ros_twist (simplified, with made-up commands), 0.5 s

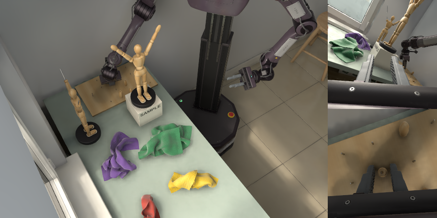R 285 -498 771, -40 -30 -87, -60 80 0, 27. L 193 150 911, 64 -76 12, -72 -54 43, 30. Base. Camera 1319 219 2207, -54 -21 -82, -34 94 -2

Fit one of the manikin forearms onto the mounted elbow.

right_twist: {linear: {x: 0.000, y: 0.000, z: -0.002}, angular: {x: 0.00, y: 0.00, z: 0.00}}
right_gripper: {position: 0.008}
left_twist: {linear: {x: 0.000, y: 0.000, z: 0.000}, angular: {x: 0.00, y: 0.00, z: 0.00}}
left_gripper: {position: 0.030}
cmd_vel: {linear: {x: 0.000, y: 0.000}, angular: {z: 0.000}}
